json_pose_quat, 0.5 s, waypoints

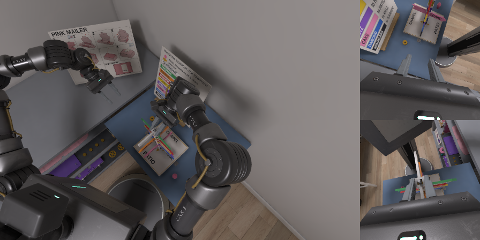R 436 -76 298, -65 27 -71, 37 93 0, 22. L 517 190 245, -15 -55 -82, -97 25 1, 44. Base. Camera 264 -249 961, 36 14 -92, 40 -91 2
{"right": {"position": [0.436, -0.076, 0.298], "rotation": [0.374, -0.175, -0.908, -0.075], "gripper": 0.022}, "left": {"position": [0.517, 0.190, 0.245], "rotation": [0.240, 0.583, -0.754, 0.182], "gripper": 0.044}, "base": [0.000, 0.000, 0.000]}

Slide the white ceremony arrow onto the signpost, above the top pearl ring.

{"right": {"position": [0.436, -0.076, 0.285], "gripper": 0.000}, "left": {"position": [0.518, 0.190, 0.244]}, "base": [0.000, 0.000, 0.001]}
